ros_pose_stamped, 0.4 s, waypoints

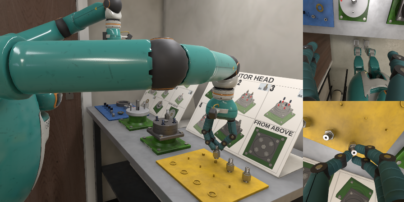R 604 -266 68, 1 1 -100, -48 88 1, 0, tips 0 -10 145, 12 11 147, -12 3 145. L 432 173 275, 0 0 -100, 0 -100 0, 126, tips 0 75 145, 12 -74 147, -12 -74 147. Base. Camera 109 -726 355, 48 85 -23, 87 -49 2
right_pose: {position: {x: 0.6045, y: -0.2665, z: 0.0678}, orientation: {x: -0.248, y: 0.969, z: 0.005, w: 0.005}}
right_gripper: {position: 0.0000}
right_thumb: {thumb_x: 0.0000, thumb_y: -0.0100, thumb_z: 0.1453}
right_index: {index_x: 0.0115, index_y: 0.0107, index_z: 0.1475}
right_middle: {middle_x: -0.0115, middle_y: 0.0033, middle_z: 0.1450}
left_pose: {position: {x: 0.4320, y: 0.1726, z: 0.2746}, orientation: {x: -1.000, y: -0.001, z: 0.000, w: 0.001}}
left_gripper: {position: 0.1261}
left_thumb: {thumb_x: 0.0000, thumb_y: 0.0751, thumb_z: 0.1454}
left_index: {index_x: 0.0115, index_y: -0.0741, index_z: 0.1465}
left_middle: {middle_x: -0.0115, middle_y: -0.0741, middle_z: 0.1465}
base: {forward: 0.0000, left: 0.0000, turn_left: 0.000}

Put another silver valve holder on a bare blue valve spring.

right_pose: {position: {x: 0.5944, y: -0.2198, z: 0.1372}, orientation: {x: -0.422, y: 0.907, z: 0.010, w: 0.002}}
right_thumb: {thumb_x: 0.0000, thumb_y: -0.0035, thumb_z: 0.1423}
right_index: {index_x: 0.0115, index_y: -0.0003, index_z: 0.1434}
right_middle: {middle_x: -0.0115, middle_y: 0.0018, middle_z: 0.1440}
left_pose: {position: {x: 0.4320, y: 0.1728, z: 0.2748}, orientation: {x: -1.000, y: -0.001, z: 0.000, w: 0.000}}
base: {forward: -0.0008, left: -0.0001, turn_left: 0.000}
